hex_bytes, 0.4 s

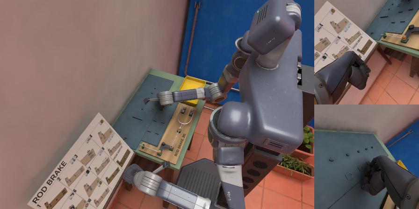R 16 1010 845, 0 100 3, -11 -3 99, 10, tips 17 29 106, 18 65 107, 6 44 74, -10 40 66, -21 39 59. L -89 940 360, 0 100 0, 66 -1 -75, 0, tips 21 -44 80, 18 -47 124, 6 -44 74, -10 -40 66, -22 -39 60. Base. Camera 1005, 0 76 65, 100 0 0

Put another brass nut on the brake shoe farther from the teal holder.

800800800800800800F9880B81F80880A7BD807800800800800800800800800800800800800800800800FFF800800800800800800800800800800800800800800800800800800
